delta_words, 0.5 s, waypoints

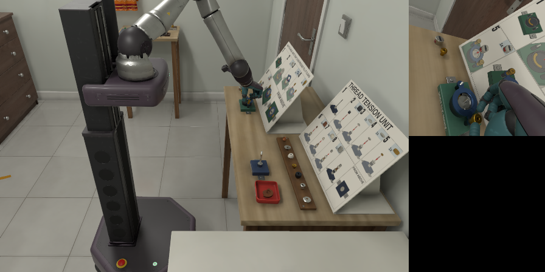R 218 698 1299, 0 100 0, 70 0 71, 9, tips 17 30 106, 18 64 108, 6 44 75, -10 40 66, -22 39 59. Base. Camera 1563, 1 57 82, 100 -1 0

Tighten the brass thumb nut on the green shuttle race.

R near 1 ccw 5 close 7t500505500i500495500m500500500r500500500l500500500 B500500500
